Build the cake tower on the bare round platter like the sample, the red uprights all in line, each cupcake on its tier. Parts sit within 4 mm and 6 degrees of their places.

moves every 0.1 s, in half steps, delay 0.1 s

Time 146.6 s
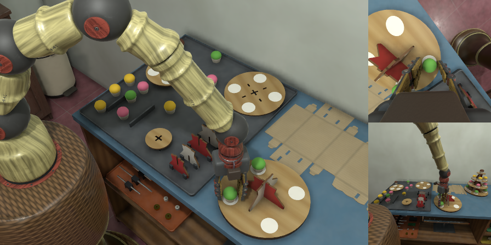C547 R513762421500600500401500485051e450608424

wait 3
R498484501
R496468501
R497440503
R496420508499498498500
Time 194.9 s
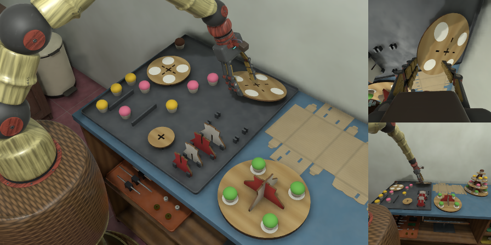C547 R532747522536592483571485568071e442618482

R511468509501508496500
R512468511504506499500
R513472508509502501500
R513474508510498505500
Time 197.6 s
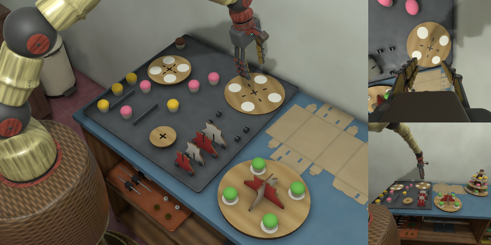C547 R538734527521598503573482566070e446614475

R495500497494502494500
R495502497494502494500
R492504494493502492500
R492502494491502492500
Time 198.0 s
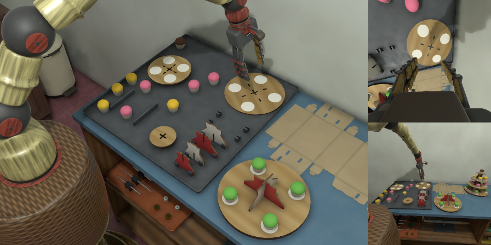C547 R538735527525597498573482566070e444614476

R492504494491504492500
R492506494491504492500
R492508494491502492500
R492506494491502492500
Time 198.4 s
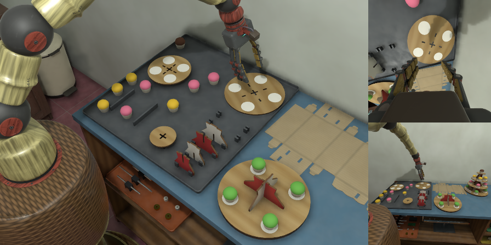C547 R536737525530595492574482565070e443614478

R492506494492504494500
R490506495492504494500
R491508492492502494500
R491510492494502494500
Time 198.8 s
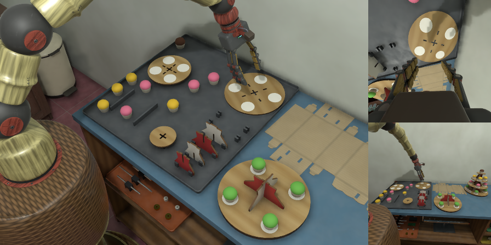C547 R535739525534593486574483565070e442615481

R491512492494502496500
R491512492494500496500
R491512492
R492512494499498498500
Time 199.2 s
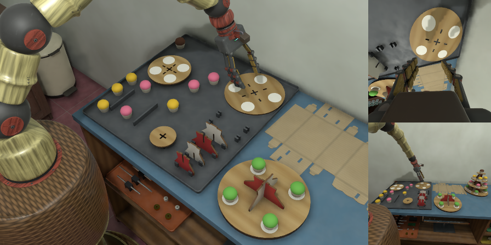C547 R534742523537591481574484566070e441617482

R492512494501496502500
R492514494501494504500
R492516494503492503500
R492516494503490503500
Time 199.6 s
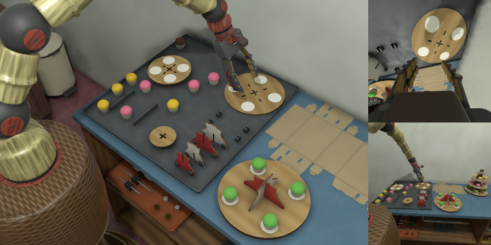C547 R532746522536592483572484568070e441617481

R492514494503490503500
R492514494503490503500
R490516495503490503500
R490516495503490503500
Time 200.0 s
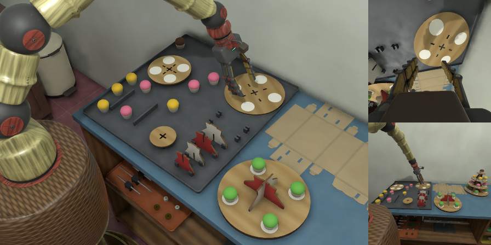C547 R531750522535593487567484572070e442617480

R490516495501488504500
R492514496501488502500
R492516496501490502500
R490514497503490503500
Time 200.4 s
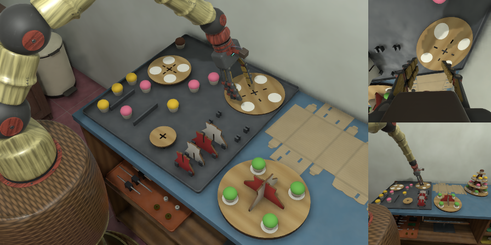C547 R529753521534593491561485577070e443618479

R492514496503490503500
R494512496503492503500
R494514496504494505500
R495512497504494505500
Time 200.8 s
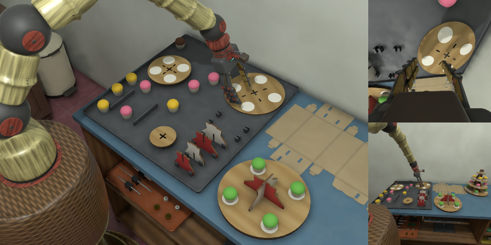C547 R528757520532594495557485581070e444618478

R497506497
hold
hold
hold
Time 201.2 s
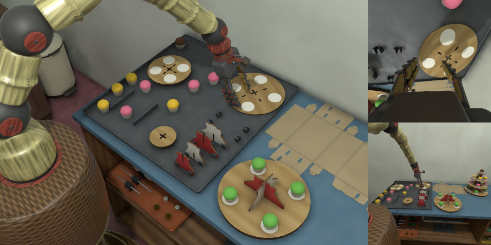C547 R528759520531595497555485582070e445619478

R497502499501500504500
R497510497504498507500
R497512497505498509500
R497512497505498509500
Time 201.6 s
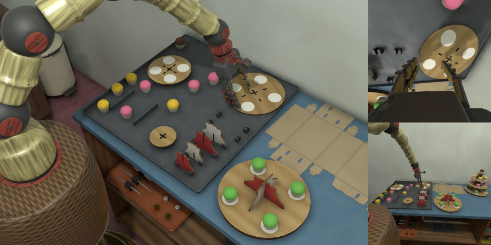C547 R528761520527596499555485582070e447620477

R499508498505498509500
R499510496505498509500
R498508494507498508500
R499508496507498508500
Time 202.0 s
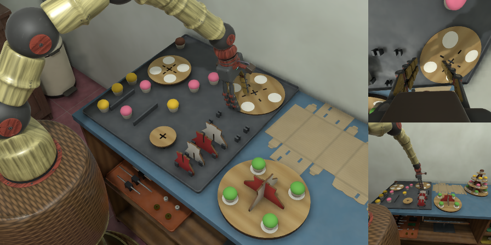C547 R528764519521598503555486582070e449622476

R499504498507498508500
R499506498505498509500
R499504498505498509500
R499504498505498509500
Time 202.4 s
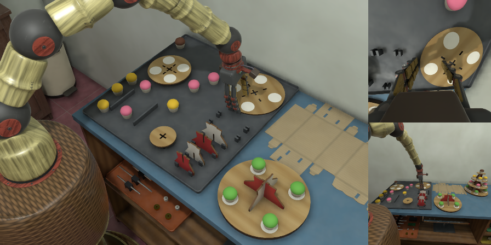C547 R528765519514599507555486582070e452623475

R499502498506498506500
R499502498504498507500
R497500499504500505500
R498500501503500503500
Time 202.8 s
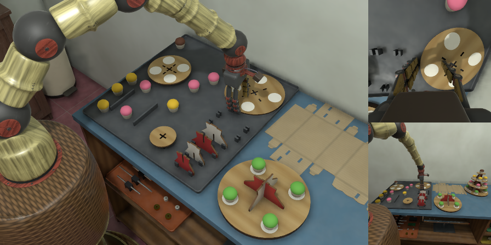C547 R528767519509599510555486582070e454625473

R497498499503500503500
R497498499
R498496501500502500500
R495496504500504500500
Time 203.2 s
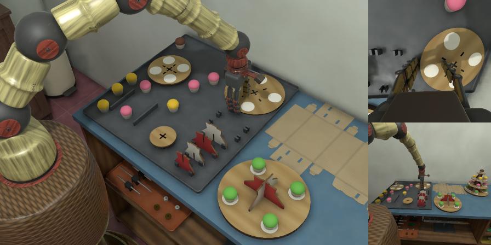C547 R528767519508599512555486582070e455626473

R494496506500506500500
R494496506500508500500
R496496508500508500500
R496496508500508500500
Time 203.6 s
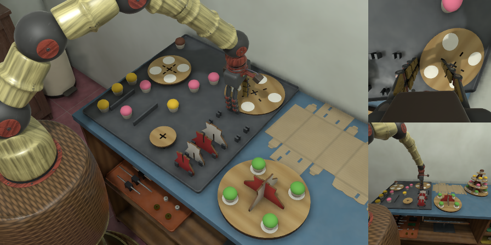C547 R528767520508599511560486579070e455626474

R494496508500508500500
R494496506500508500500
R494496506500506500500
R496496506500508500500
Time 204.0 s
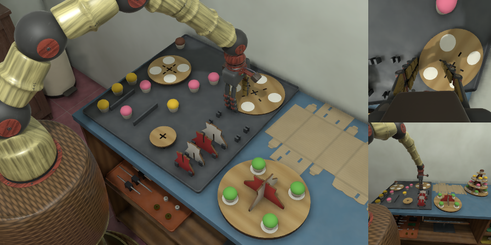C547 R527767522509599511564486576070e454626475

R496496506500508500500
R496496506499508498500
R494496506499508498500
R494496508500508500500
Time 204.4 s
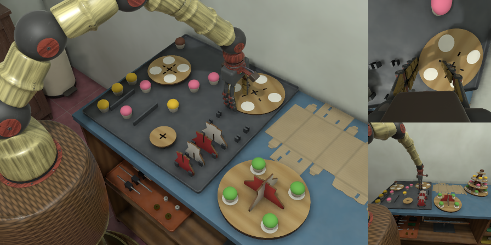C547 R527767523510599510568486572070e453626476

R496496508500508500500
R496496508500506500500
R494496506500506500500
R494496506502508499500
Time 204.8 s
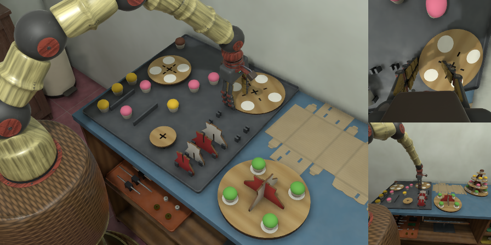C547 R526767525510599509572486568070e453626477

R496496506502508499500
R496498506500508500500
R496496506500508500500
R496496506500506500500
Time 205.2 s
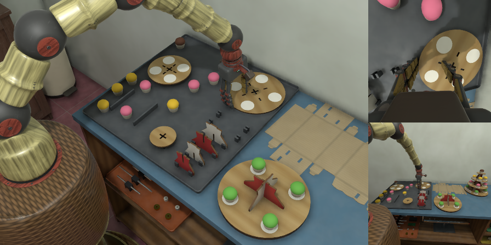C547 R526767526510599509576486564070e453626478

hold
hold
hold
R493494492500498500500
R489492485500496500500
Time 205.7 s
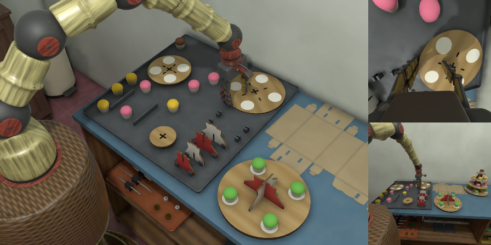C547 R525767526510599509576486563070e452626478

R490494484500488500500
R498494488500482500500
R503496490500478500500
R504498492500478500500
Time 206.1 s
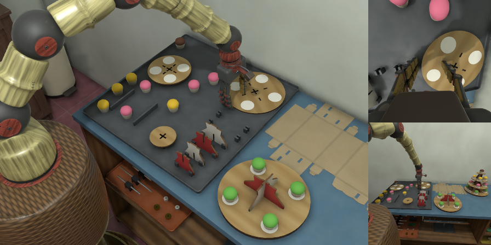C547 R525766524509599510569486571070e452625476

R504498492500478500500
R503496490500478500500
R501496491500476500500
R501496489500476500500
